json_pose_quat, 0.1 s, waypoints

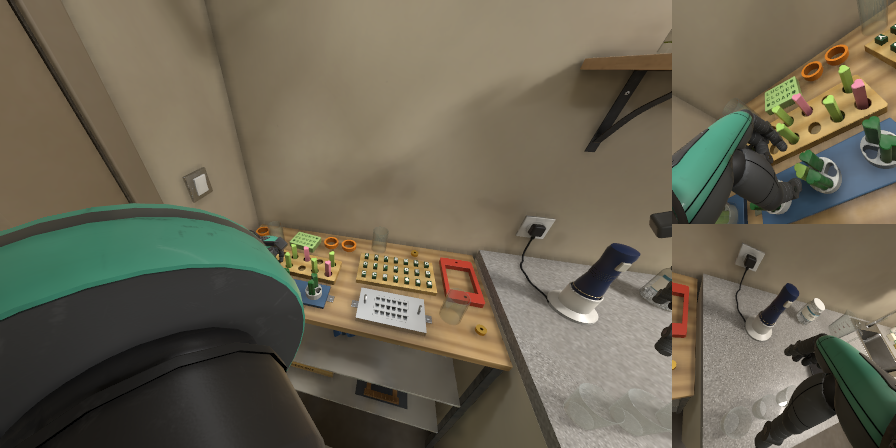R 561 -93 300, 0 0 -100, 100 0 0, 96, tips 15 -12 123, 21 106 124, 4 106 125, -13 107 122, -28 104 102. L 234 579 107, 7 -3 -100, -76 -64 -4, 24, tips 15 -20 124, 15 -74 125, 6 -43 71, -10 -41 63, -22 -40 56. Base. Head 51 34. Camera 59 68 611, 52 64 -57, 78 -63 -1
{"right": {"position": [0.561, -0.093, 0.300], "rotation": [0.000, 0.707, 0.707, 0.000], "gripper": 0.096, "thumb": [0.015, -0.012, 0.123], "index": [0.021, 0.106, 0.124], "middle": [0.004, 0.106, 0.125], "ring": [-0.013, 0.107, 0.122], "little": [-0.028, 0.104, 0.102]}, "left": {"position": [0.234, 0.579, 0.107], "rotation": [0.003, -0.906, 0.421, -0.037], "gripper": 0.024, "thumb": [0.015, -0.020, 0.124], "index": [0.015, -0.074, 0.125], "middle": [0.006, -0.043, 0.071], "ring": [-0.010, -0.041, 0.063], "little": [-0.022, -0.040, 0.056]}, "base": [0.000, 0.000, 0.000], "head": [0.888, 0.599]}

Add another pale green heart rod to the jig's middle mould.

{"right": {"position": [0.562, -0.092, 0.300]}, "left": {"position": [0.258, 0.592, 0.111], "rotation": [0.004, -0.944, 0.329, -0.026], "gripper": 0.025, "thumb": [0.015, -0.019, 0.124], "index": [0.015, -0.075, 0.125], "middle": [0.006, -0.043, 0.073], "ring": [-0.010, -0.041, 0.064], "little": [-0.021, -0.040, 0.058]}, "head": [0.872, 0.603]}
